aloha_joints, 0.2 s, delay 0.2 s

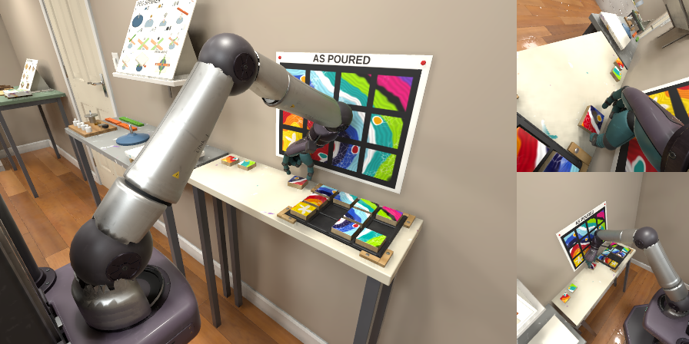R joints 6 44 -2 71 42 72 -127, 626 47 40, 20 3 -98, -17 99 0, 37, tips 15 11 124, 15 82 125, 7 44 74, -9 40 66, -21 39 60. Torso joints 565. Base. Camera -20 -402 437, 64 62 -45, 69 -73 -2
[0.108, 0.765, -0.030, 1.237, 0.734, 1.263, -2.212, 0.39, 0.015, 0.011, 0.124, 0.015, 0.082, 0.125, 0.007, 0.044, 0.074, -0.009, 0.040, 0.066, -0.021, 0.039, 0.060, 0.565, 0.000, 0.000, 0.000]

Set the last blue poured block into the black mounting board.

[0.109, 0.771, -0.026, 1.234, 0.734, 1.263, -2.220, 0.38, 0.015, 0.010, 0.124, 0.015, 0.082, 0.125, 0.007, 0.044, 0.074, -0.009, 0.040, 0.066, -0.021, 0.039, 0.060, 0.565, 0.000, 0.000, 0.000]
